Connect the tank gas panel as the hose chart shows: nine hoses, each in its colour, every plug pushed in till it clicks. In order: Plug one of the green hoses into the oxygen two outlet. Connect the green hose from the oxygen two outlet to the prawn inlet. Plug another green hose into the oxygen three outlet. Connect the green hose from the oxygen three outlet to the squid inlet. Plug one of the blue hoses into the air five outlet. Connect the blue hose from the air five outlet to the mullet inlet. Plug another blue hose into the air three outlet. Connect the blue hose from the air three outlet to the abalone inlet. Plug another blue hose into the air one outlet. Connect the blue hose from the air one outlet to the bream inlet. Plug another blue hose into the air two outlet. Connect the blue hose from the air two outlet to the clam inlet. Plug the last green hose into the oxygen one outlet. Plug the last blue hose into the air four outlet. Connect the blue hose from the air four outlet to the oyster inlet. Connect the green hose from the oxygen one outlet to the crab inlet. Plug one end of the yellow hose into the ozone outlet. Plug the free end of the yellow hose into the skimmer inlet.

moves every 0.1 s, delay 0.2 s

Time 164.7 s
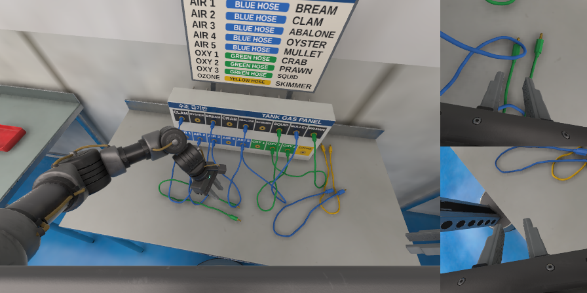C554 R622643276447584509559529575029e659533230 L499682325544588483462501408030e416611309 E500554

L504529499
L502524500501500501500
L500518500
L500513500
L500507500
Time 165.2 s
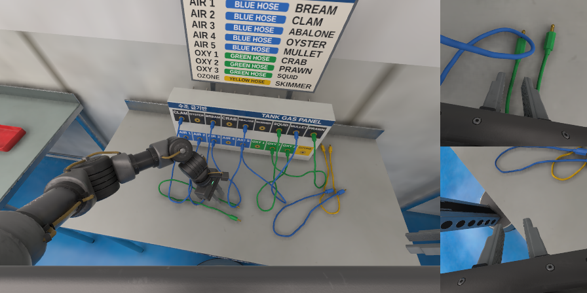C554 R622643276447584509559529575029e658533230 L501695325541590483462501408026e422615307 E500554

hold
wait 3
L500500499
L502500498
L504500498
L506500498
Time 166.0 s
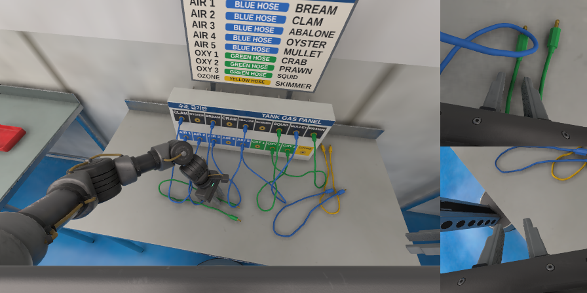C554 R622643276447584509559529575029e658533230 L501697325541590484462501408026e423616306 E500554

L505500497
L505500497
L505500497
L505500498
L505500498
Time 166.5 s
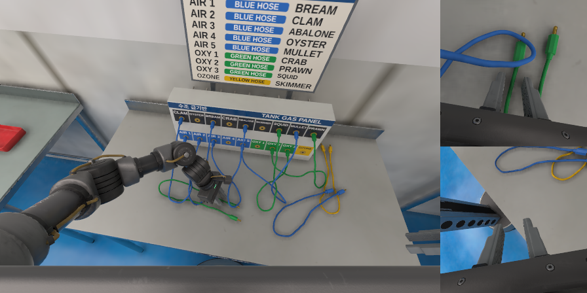C554 R622643276447584509559529575029e658533230 L504697323541590484462501408026e425617306 E500554

L505500498
L505500497
L505500498
L505500498
L505500498
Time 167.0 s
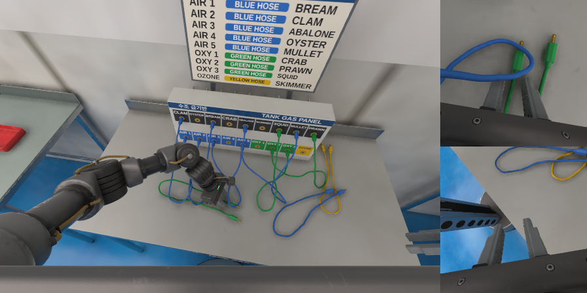C554 R622643276447584509559529575029e658533230 L507697322541590484462501408026e427617306 E500554

L506500497
L506499498
L505499498
L505500498
L505500498
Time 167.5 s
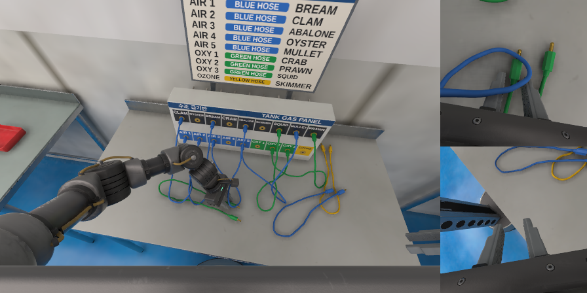C554 R622643276447584509559529575029e658533230 L510697321541590484462501408026e429618306 E500554

L505500498
L504500498
hold
L501500499
hold
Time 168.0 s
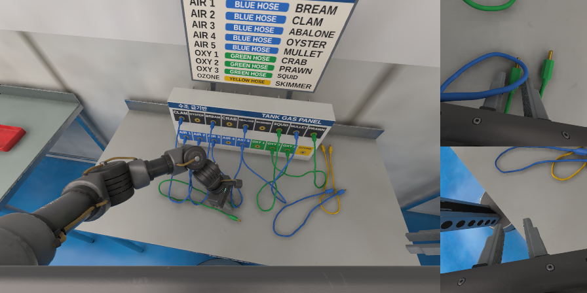C554 R622643276447584509559529575029e658533230 L512697320541590484462501408026e431618305 E500554

L500500500
hold
hold
L500500500500500500474
hold
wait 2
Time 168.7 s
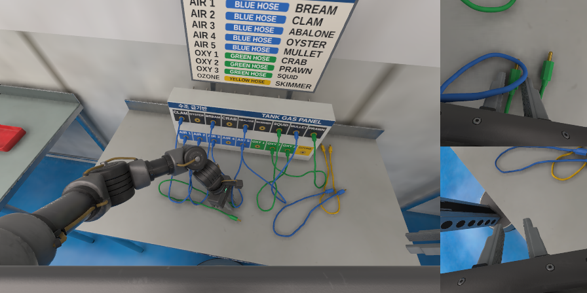C554 R622643276447584509559529575029e658533230 L512698320541590484462501408015e431618305 E500554

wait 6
L499500500
hold
hold
hold
L485496506
L470492512
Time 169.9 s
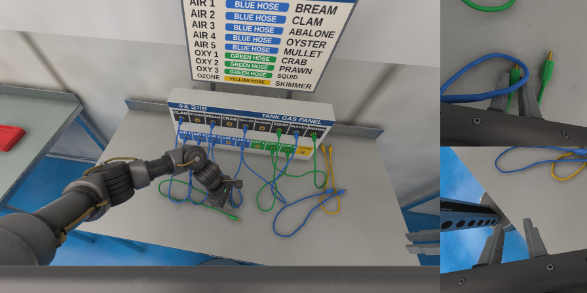C554 R622643276447584509559529575029e658533230 L512698320541590484462501408015e431618305 E500554

L459487517499498499500
L456481517499496499500
L466465514500491500500e460485504
L480450510500486500500e464483504
L488443507500484499500
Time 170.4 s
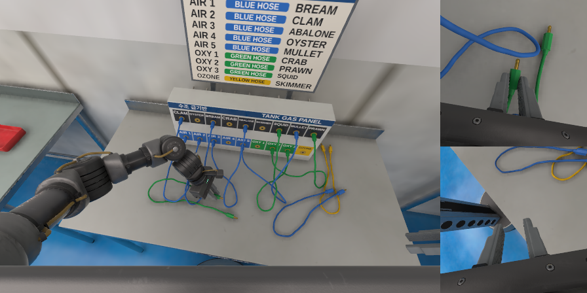C554 R622643276447584509559529575029e659533230 L494687327543589487469501405015e413612307 E500554

L490444506500483499500e474478506
L491452505500485499500e478473510
L493464503499489499500e484474510
L496480501e492485506
Le498495503
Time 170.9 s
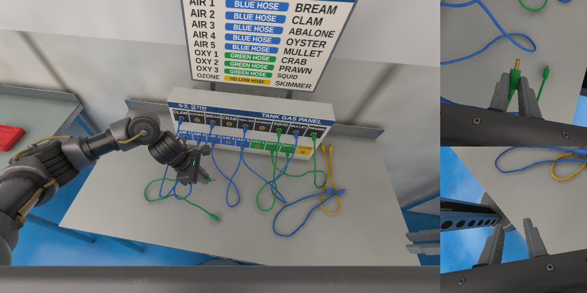C554 R622643276447584509559529575029e658533230 L488660331546589500497502400015e399600310 E500554

L500499500500500500500
hold
hold
hold
hold
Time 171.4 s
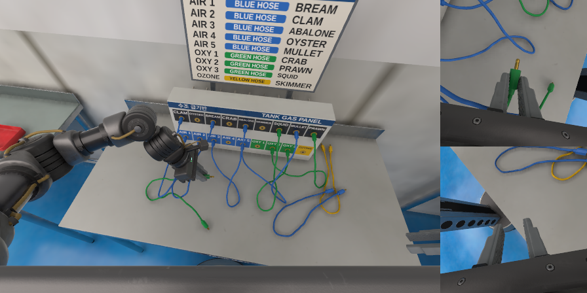C554 R622643276447584509559529575029e658533230 L487658331547588500497501400015e398599311 E500554

L500500500
R500500501 L500500500 B500500495
B500500483
R500500499 B500500465
R501500498 B500500450
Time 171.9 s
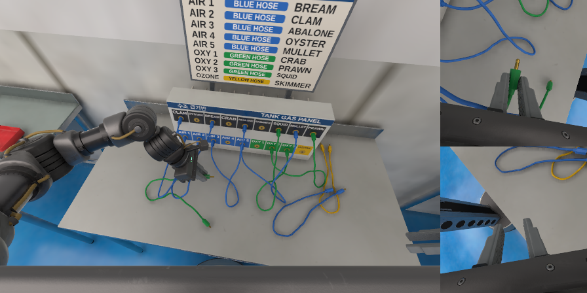C554 R622643276447584509559529575029e659533232 L487659331547588500497501400015e397599309 E500554

L502499499 B500500444
B500500445
B500500453
B500500470
B500500488
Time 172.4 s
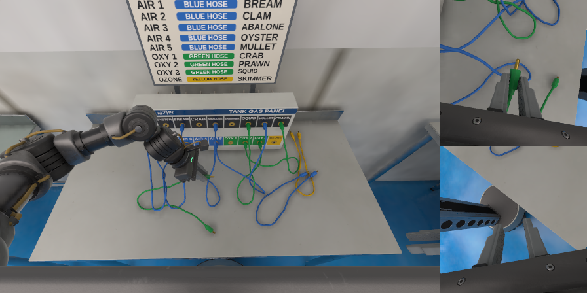C554 R621643276446584509559530575029e658533230 L487658331546589500497501400015e398599311 E500554

R498499502 L497500501
hold
hold
L501500499
R500500499
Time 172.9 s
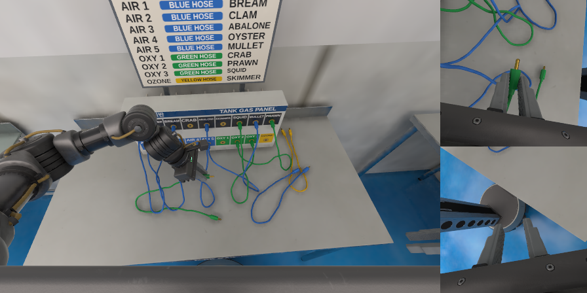C554 R622643276447584509559529575029e659533230 L487659331547588500497501400015e398599311 E500554

hold
hold
L500500501500499500500
L504499505500491500500
L510497510499483500500
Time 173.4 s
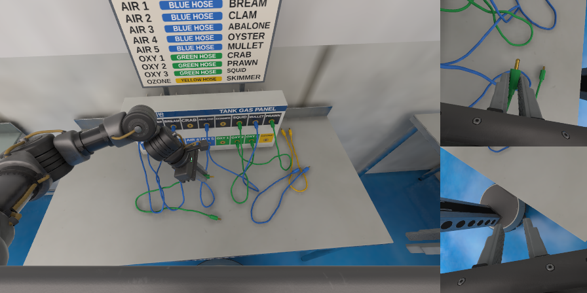C554 R622643276447584509559529575029e659533230 L487659331547588500498501400015e398599311 E500554

L515496514499475500500
L516496518499469500500
L517495520498467500500
L517495520498467499500e526496512
L517496520499466499500e529488517
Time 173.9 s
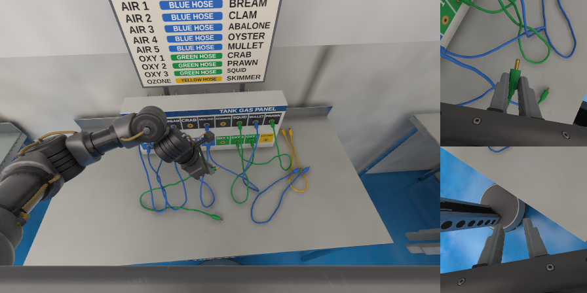C554 R622643276447584509559529575029e658533230 L495657339542589519544499410015e406602313 E500554

L516498520499466500500e533484519
L515500521499466500500e538481519
L514502522499466499500e542483516
L513507523500466499500e545492509
L511514525500466500500
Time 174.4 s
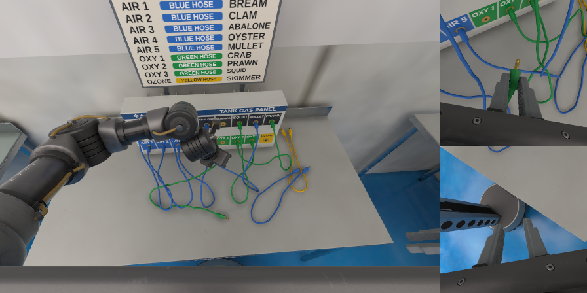C554 R622643276447584509559529575029e658533230 L503657351524589539589496455015e425594322 E500554

L506527527500471501500
L501540528500476502500
L497546528500483502500
L495545525499490502500
L496532522500495501500
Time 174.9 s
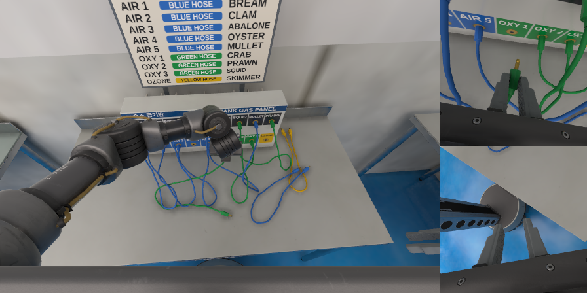C554 R621643276447584509559529575029e658533230 L506673366500589545600498503015e446598320 E500554

L499518519
L500507511
L500502504
hold
hold
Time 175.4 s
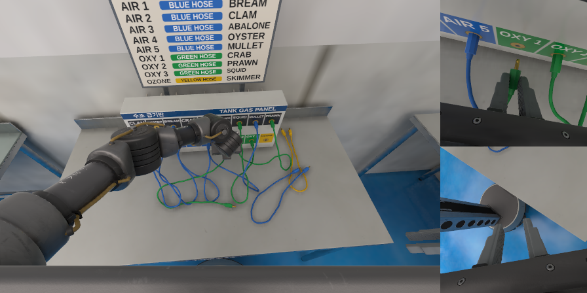C554 R621643276447584509559529575029e658533230 L505682374497589545600500508015e451599318 E500554

hold
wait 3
L500500499
hold
L500500500
hold
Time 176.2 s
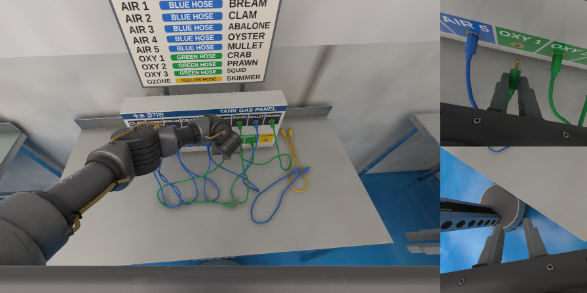C554 R622643276447584509559529575029e658533230 L505683374497589545600499507015e451599318 E500554

hold
L499502503
L497504505
L497504506
L498502507
L499501508501499500500
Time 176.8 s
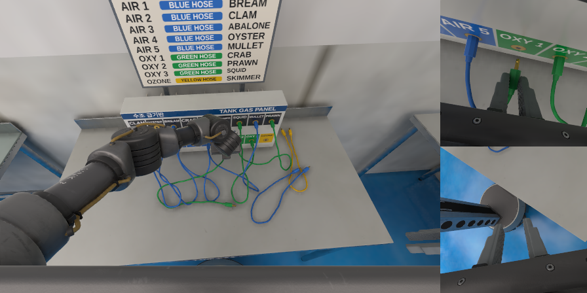C554 R622643276447584509559529575029e658533230 L504684376497589545600499507015e452599318 E500554

L499500508
L499500508
L499499510
L499500510
L500500510
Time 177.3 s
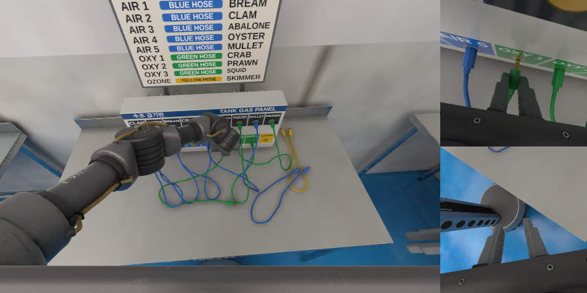C554 R622643276447584509559529575029e658533230 L504684380497589545600500508015e455598318 E500554

L499500513
L499500514
L499500515
L499500516
hold
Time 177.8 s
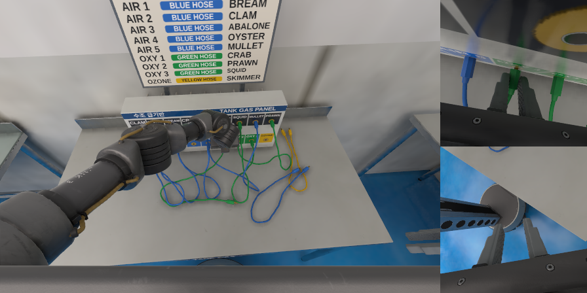C554 R622643277447584510559529575029e658533231 L504684384497590544600500508015e459597319 E500554

L499500513
hold
hold
L500500506
L500500500
L501500499
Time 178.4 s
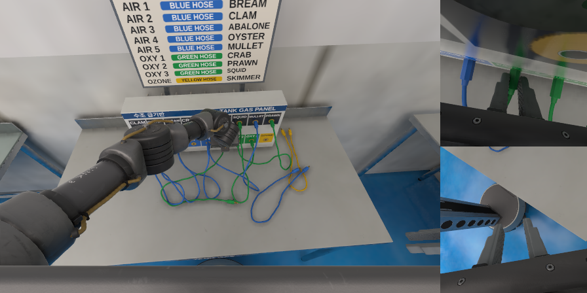C554 R622643277447584510559529575029e659533231 L504684385496590544600500508015e459597319 E500554

hold
L500500499
hold
hold
hold
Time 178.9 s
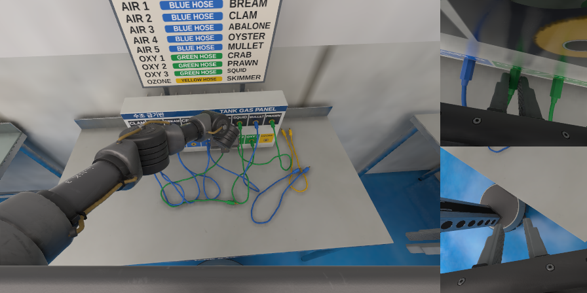C554 R622643276447584509559529575029e658533230 L503684383497589545600499508015e457598318 E500554

L500500499500501500515
hold
hold
hold
hold
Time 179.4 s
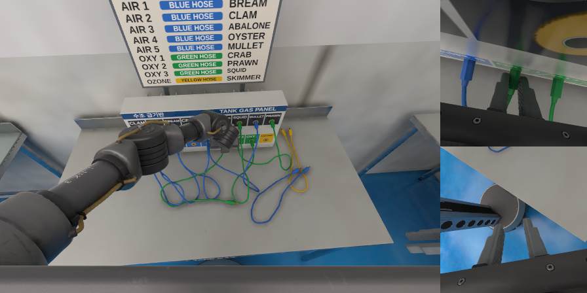C554 R622643276447584509559529575029e658533230 L504684383497589546600500508015e457598318 E500554

hold
L500497499
L502485493501501499500e487493507
L504470487503504499500e474491510
L507458482507508498500e464492510
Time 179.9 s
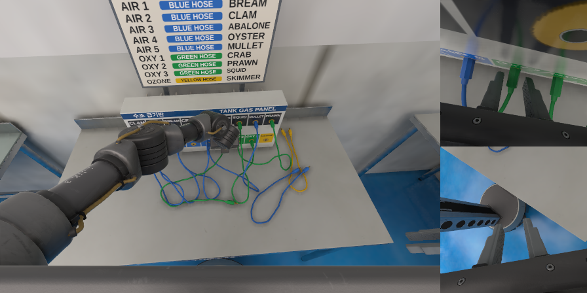C554 R622643276447584509559529575029e658533230 L504683382497589546600499507030e454596319 E500554

L511451477511512496500e461492509
L511446473513514495500e461490508
L509445471512515494500e463488507
L497451467510516493500e453489504
L481461462507516492500e439490499
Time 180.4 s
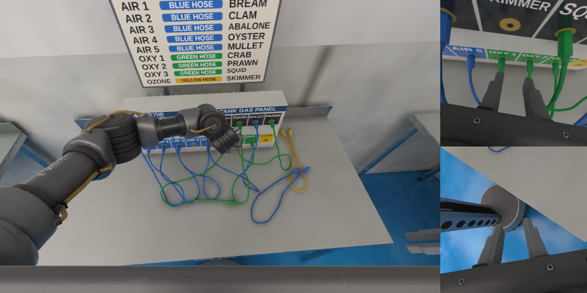C554 R622643276447584509559530575029e659533230 L509658370513579560599493487030e434591324 E500554

L464476461502515492500
L452489462499513493500
L447498463497511494500
L447502464495510495500
L447502465495510495500e426495452
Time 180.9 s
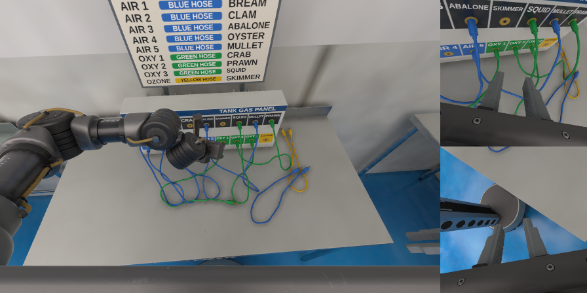C554 R622642276447584509559529575029e659533230 L490644348541572556589481460030e396589315 E500554

L447502465495511496500e431490447
L447502465495510496500e439485444
L446501465496509497500
L445501465496509498500
L445501465496509499500
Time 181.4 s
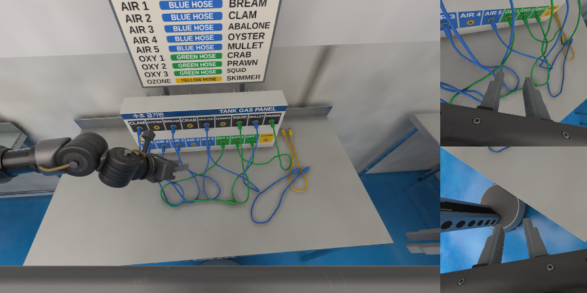C554 R622643276447584509559530575029e658533230 L464645331554573542580471448030e361583287 E500554

L446500465496509500500
L446500465496508501500
L446500464496508501500
L446499465497508502500
L445499465497507503500
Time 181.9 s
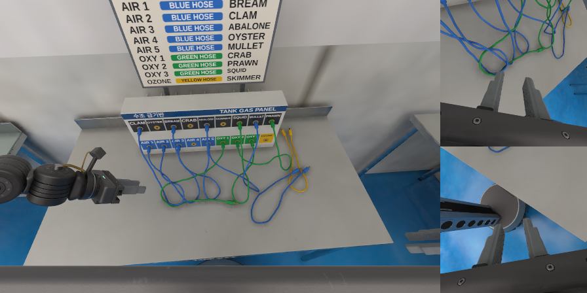C554 R622643276447584509559530575029e658533230 L431645309560575527570467437030e344566257 E500554

L445498465497506504500
L445498465498506504500
L446498465498506504500e500473462
L447498465498506504500e503478466
L447498466498506504500
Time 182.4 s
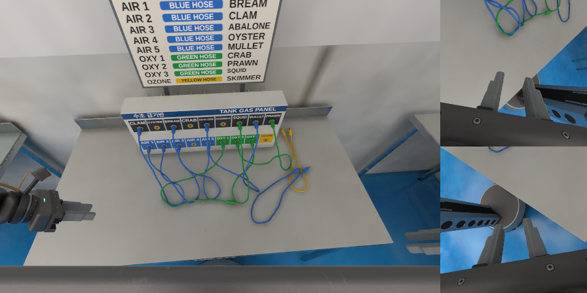C554 R622643276447584509559529575029e659533230 L404644292558580517565468431030e341548233 E500554

L454499470498505504500
L464499477498504503500
L479499487499503502500
hold
hold
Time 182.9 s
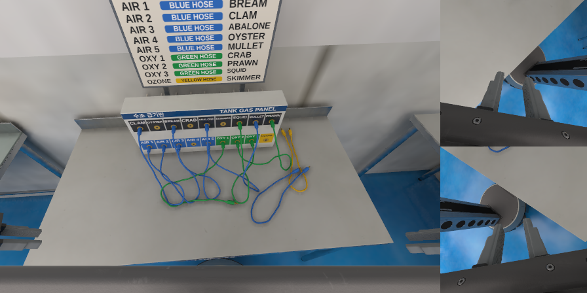C554 R622643276447584509559529575029e659533230 L380642276554583510560470426030e343540223 E500554

hold
hold
B500500492
B500500480
L500500501 B500500471
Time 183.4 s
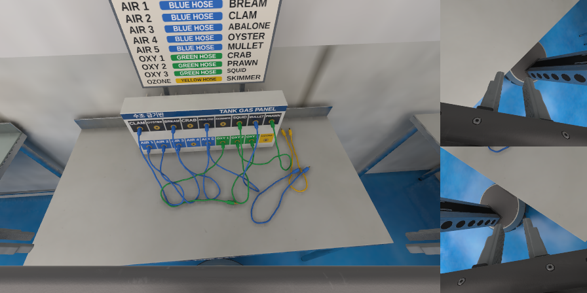C554 R622643276447584509559529575029e659533229 L380642275554584509559470425030e343540224 E500554

B500500475
hold
L500500499
hold
hold
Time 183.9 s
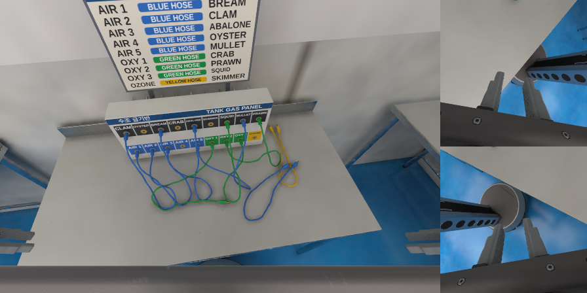C554 R621643276446584509559530575029e658533230 L379642276554584509560470425030e342540223 E500554

hold
hold
R492505513500507501500
R481511527500515501500
R472515537499522501500
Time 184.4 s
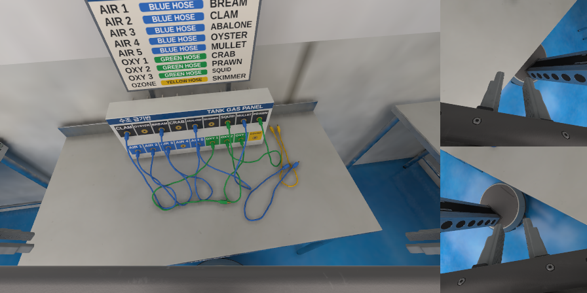C554 R620644279447584512562530572029e659534231 L380642276554584509560470425030e343540223 E500554

R468517545499526502500
R466519548500528502500
R465520550500529502500
R466519549500529502500
R467519549501529502500
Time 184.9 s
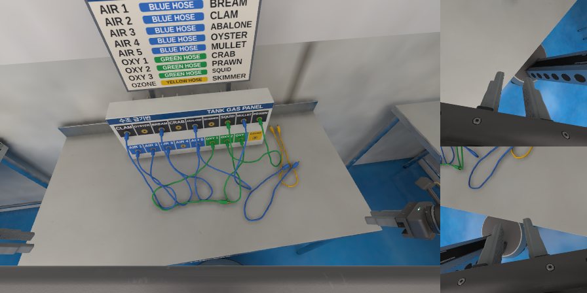C554 R605652299454583532586533540029e661553241 L380643275554584509560470425030e343540223 E500554

R467519548501529502500
R467519548501529502500
R467520548501529501500
R467520548502529501500e469554545
R468519548502529501500
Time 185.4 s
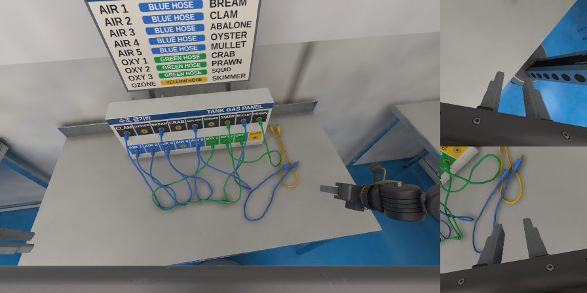C554 R587663326474581553592537490029e653582261 L380642275554584509560470425030e343540223 E500554

R469521547501529500500
R471523546499530498500
R475524544497530496500e429557538
R486524533493527493500e424559521
R499525517487522491500e425550509
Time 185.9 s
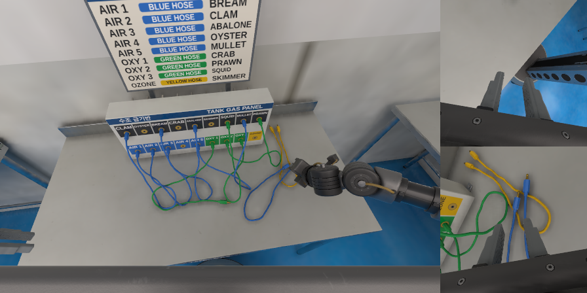C554 R570675352505580560573537443029e624610285 L380642275554584509560470425030e343540223 E500554

R505522506486517492500e435537504
R506518500487511495500e452525500
R505511498491506497500
hold
hold
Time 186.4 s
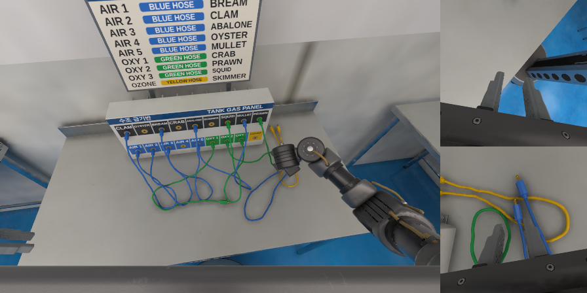C554 R569685359531588536553515417029e596627287 L380643275554584509560470425030e343540223 E500554

R501501499500500499500
hold
R502503502499500500493
R507512507497499499500e504494506
R511519510496498498500e506490510
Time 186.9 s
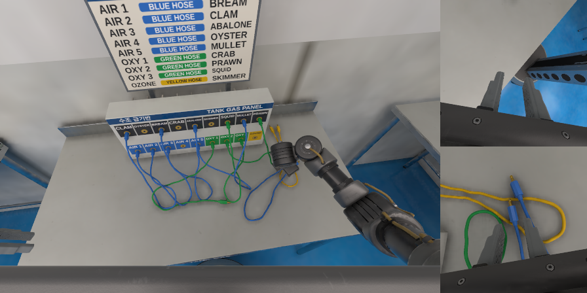C554 R570686359533588534553513416029e595627288 L380642275554584509560470425030e343540223 E500554

R510519509
R508515507
R506510504500500500500
R503507502
R501505502
